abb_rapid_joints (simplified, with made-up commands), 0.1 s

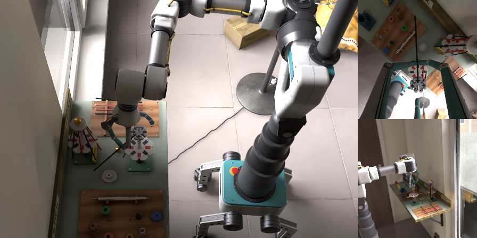R joints 95 7 -91 95 88 -83 161, 556 166 224, 9 10 -99, 30 -95 -7, 81, tips 0 -8 200, 7 3 200, -108 63 186. Torso joints 365. Base. Camera 421 857 1493, -3 -53 -84, -100 -5 6
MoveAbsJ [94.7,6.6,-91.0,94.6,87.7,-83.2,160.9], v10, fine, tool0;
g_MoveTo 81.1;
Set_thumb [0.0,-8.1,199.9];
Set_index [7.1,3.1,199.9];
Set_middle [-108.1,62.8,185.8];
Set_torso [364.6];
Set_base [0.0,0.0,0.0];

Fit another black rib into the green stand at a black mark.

MoveAbsJ [92.9,7.1,-92.4,95.5,85.6,-81.7,161.5], v150, fine, tool0;
g_MoveTo 66.0;
Set_thumb [0.0,-3.4,198.3];
Set_index [2.6,-3.2,197.6];
Set_middle [-108.2,62.9,185.7];
Set_base [-0.1,0.0,0.0];
